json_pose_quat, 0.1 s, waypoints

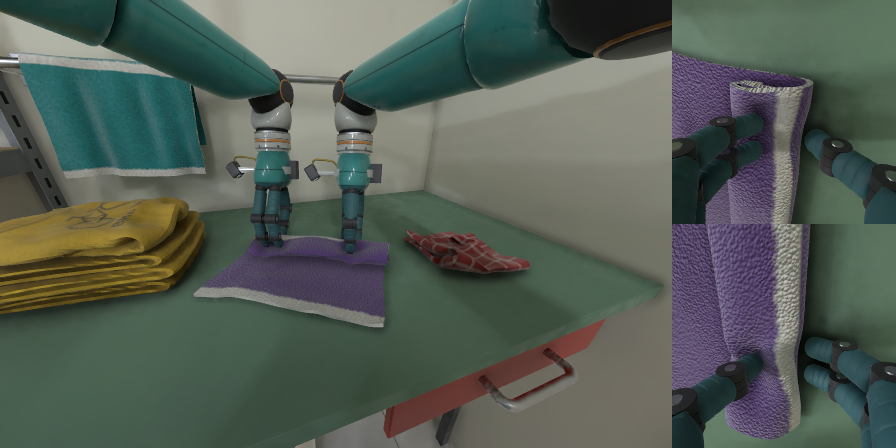R 555 -27 883, -23 3 -97, 97 -10 -23, 31, tips 0 -25 146, 12 24 147, -12 23 147. L 577 107 884, -18 1 -98, 97 -13 -18, 31, tips 0 25 146, 12 -24 146, -12 -24 146. Base. Head 0 24. Camera 200 0 1073, 91 0 -41, 0 -100 0
{"right": {"position": [0.555, -0.027, 0.883], "rotation": [0.086, -0.739, -0.664, 0.077], "gripper": 0.031, "thumb": [0.000, -0.025, 0.146], "index": [0.012, 0.024, 0.147], "middle": [-0.012, 0.023, 0.147]}, "left": {"position": [0.577, 0.107, 0.884], "rotation": [0.065, -0.748, -0.657, 0.065], "gripper": 0.031, "thumb": [0.000, 0.025, 0.146], "index": [0.012, -0.024, 0.146], "middle": [-0.012, -0.024, 0.146]}, "base": [0.000, 0.000, 0.000], "head": [-0.001, 0.418]}

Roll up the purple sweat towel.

{"right": {"position": [0.552, -0.025, 0.883], "rotation": [0.090, -0.736, -0.666, 0.082], "gripper": 0.011, "thumb": [0.000, -0.014, 0.146], "index": [0.012, 0.014, 0.147], "middle": [-0.012, 0.012, 0.147]}, "left": {"position": [0.572, 0.107, 0.881], "rotation": [0.072, -0.748, -0.656, 0.072], "gripper": 0.016, "thumb": [0.000, 0.015, 0.145], "index": [0.012, -0.018, 0.146], "middle": [-0.012, -0.016, 0.146]}, "head": [-0.001, 0.406]}
